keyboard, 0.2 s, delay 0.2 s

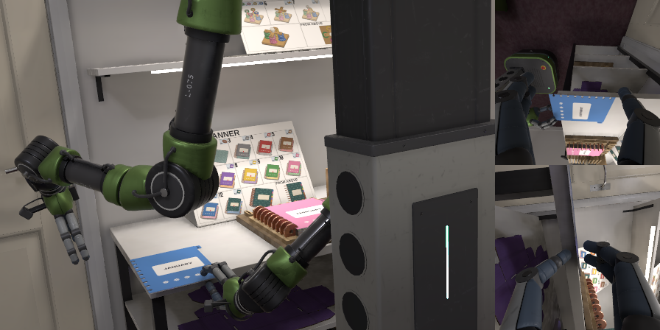R -129 514 1183, -57 -7 82, 4 -100 -6, 18, tips 0 -18 145, 12 17 147, -12 17 146. L -420 399 1164, 19 98 8, -35 0 94, 126, tips 0 72 145, 12 -71 147, -12 -71 147. Base. Camera 1295, -2 21 98, 100 8 0

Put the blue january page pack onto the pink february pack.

R> w1 x9 thumb 0 1 0 index 0 -1 0 middle 0 -1 0 L> x1
